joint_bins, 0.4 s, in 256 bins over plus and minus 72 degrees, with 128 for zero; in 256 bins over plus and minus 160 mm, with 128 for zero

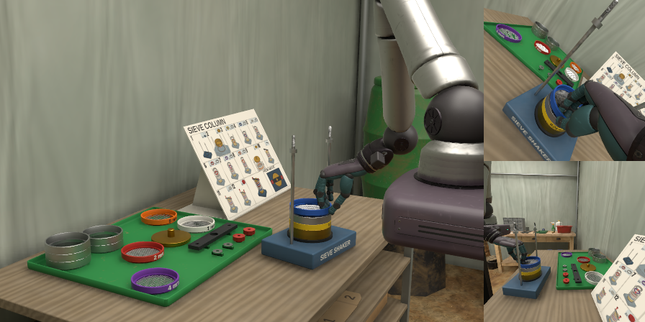R joints 43 44 -14 127 -72 -55 16, 377 -210 124, 22 3 -98, 96 17 22, 2, tips 16 37 124, 21 55 126, 4 53 124, -12 53 121, -28 51 109. Torso joints 775. Base. Camera -113 1058 551, 48 -84 -23, -87 -50 0

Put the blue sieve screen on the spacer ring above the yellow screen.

128 129 128 128 128 128 128 13 128 121 130 128 134 130 128 130 128 127 132 129 128 130 128 128 128 128 128
